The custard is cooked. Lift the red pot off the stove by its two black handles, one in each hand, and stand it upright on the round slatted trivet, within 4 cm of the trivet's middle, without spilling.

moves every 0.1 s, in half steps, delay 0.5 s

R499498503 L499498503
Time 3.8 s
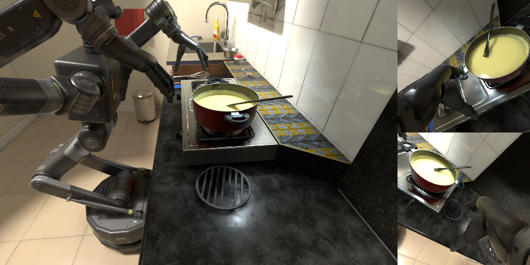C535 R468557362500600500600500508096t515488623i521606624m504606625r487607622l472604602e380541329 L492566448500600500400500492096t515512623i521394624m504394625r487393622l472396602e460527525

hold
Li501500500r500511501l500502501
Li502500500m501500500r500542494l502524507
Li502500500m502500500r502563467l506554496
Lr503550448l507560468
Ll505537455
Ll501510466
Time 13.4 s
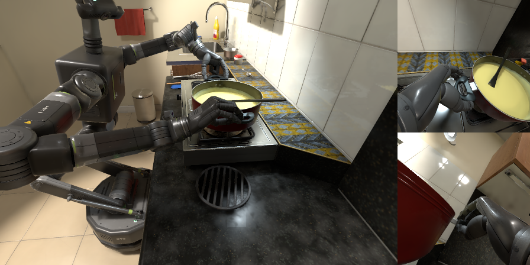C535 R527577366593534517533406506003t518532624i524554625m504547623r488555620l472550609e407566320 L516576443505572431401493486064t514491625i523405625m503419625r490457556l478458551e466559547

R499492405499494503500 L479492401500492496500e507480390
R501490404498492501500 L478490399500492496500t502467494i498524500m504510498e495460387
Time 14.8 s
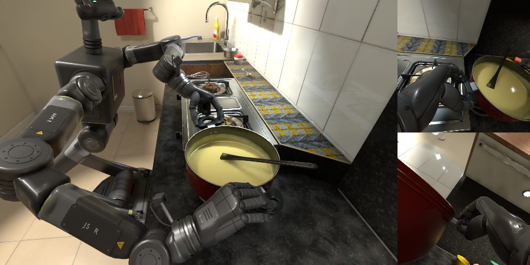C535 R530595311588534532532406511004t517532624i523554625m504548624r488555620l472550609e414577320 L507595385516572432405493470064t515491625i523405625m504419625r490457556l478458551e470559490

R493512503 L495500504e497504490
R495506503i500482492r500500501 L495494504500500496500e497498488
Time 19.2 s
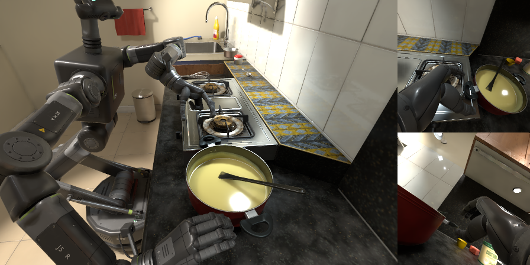C535 R509607303589534531532406512038t515521625i521574626m504573625r487574621l473576609e410570320 L498588396518571432405496470088t515505624i524401626m506402625r490460566l478461559e472556499

R499496503
hold
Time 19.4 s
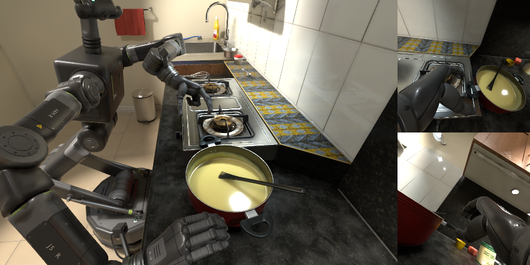C535 R507606303589534531532406512038t515521625i521574626m504573625r487574621l473576609e410568320 L497587397518572432405495470088t515505624i524401626m506402625r490460566l478461559e472555501

hold
hold
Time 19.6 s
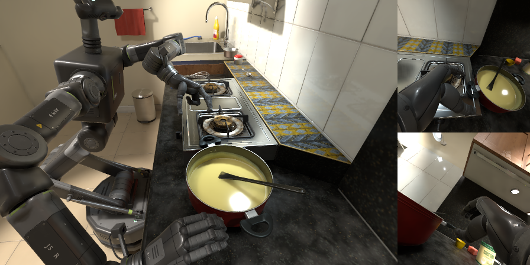C535 R507606303588534532532406512038t515521625i521574626m504573625r487574621l473576609e410568320 L497587397518572433405495470088t515505624i524401626m506402625r490460566l478461559e472555501

hold
hold
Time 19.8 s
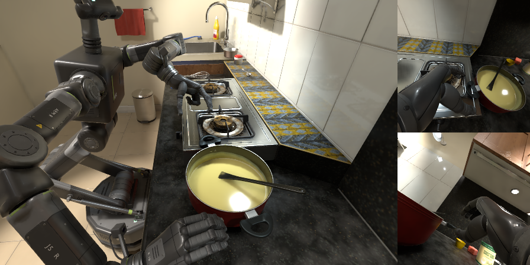C535 R507606303588534532532406512038t515521625i521574626m504573625r487574621l473576609e410568320 L497587397518572433405495470088t515505624i524401626m506402625r490460566l478461559e472555501

hold
hold
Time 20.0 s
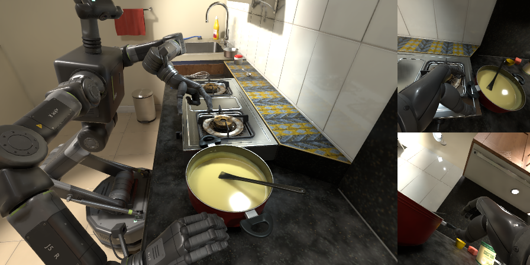C535 R507606303588534532532406512038t515521625i521574626m504573625r487574621l473576609e410568320 L497587397518572433405495470088t515505624i524401626m506402625r490460566l478461559e472555501

hold
hold
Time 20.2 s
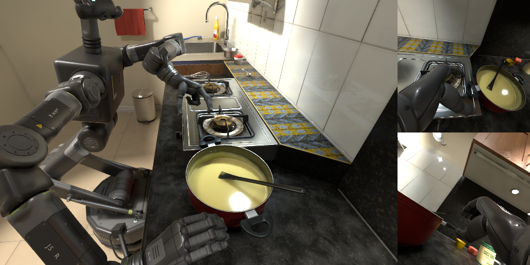C535 R507606303588534532532406512038t515521625i521574626m504573625r487574621l473576609e410568320 L497587397518572433405495470088t515505624i524401626m506402625r490460566l478461559e472555501

hold
hold
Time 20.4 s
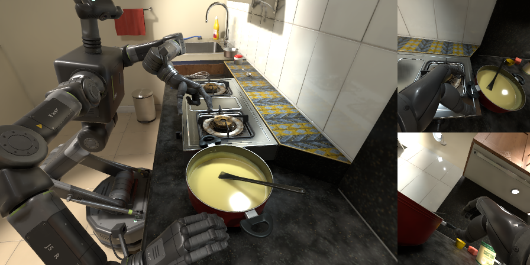C535 R507606303588534532532406512038t515521625i521574626m504573625r487574621l473576609e410568320 L497587397518572433405495470088t515505624i524401626m506402625r490460566l478461559e472555501

hold
hold
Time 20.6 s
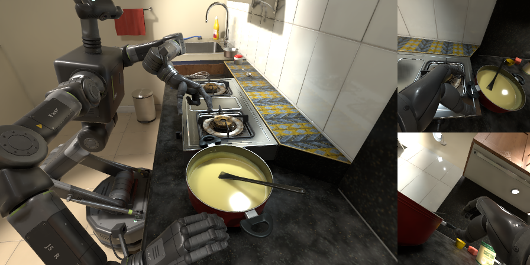C535 R507606303588534532532406512038t515521625i521574626m504573625r487574621l473576609e410568320 L497587397518572433405495470088t515505624i524401626m506402625r490460566l478461559e472555501

hold
hold
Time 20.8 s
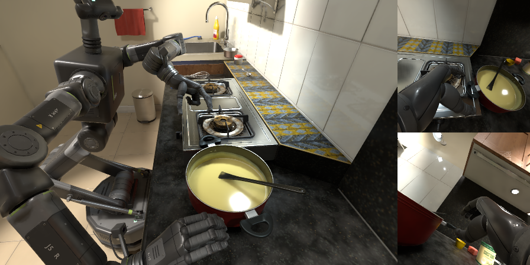C535 R507606303588534532532406512038t515521625i521574626m504573625r487574621l473576609e410568320 L497587397518572433405495470088t515505624i524401626m506402625r490460566l478461559e472555501

done
